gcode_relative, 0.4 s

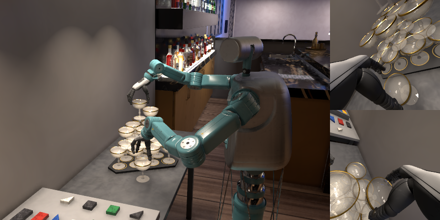R 651 -47 336, 0 0 -100, 86 50 0, 80, tips 15 -1 124, 21 94 126, 4 93 125. L 541 202 142, 0 0 -100, -87 50 0, 96, tips 15 9 124, 21 -102 126, 4 -103 125. Base. Camera 81 1377 783, 27 -91 -31, -96 -28 1

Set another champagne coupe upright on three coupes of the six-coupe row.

T1 G91 G1 X0.2 Y0.8 Z-5.1 A0.0 B0.0 C-0.5 S65.2
T2 G91 G1 X-0.4 Y-0.8 Z-8.8 A0.0 B0.0 C0.0 S96.0
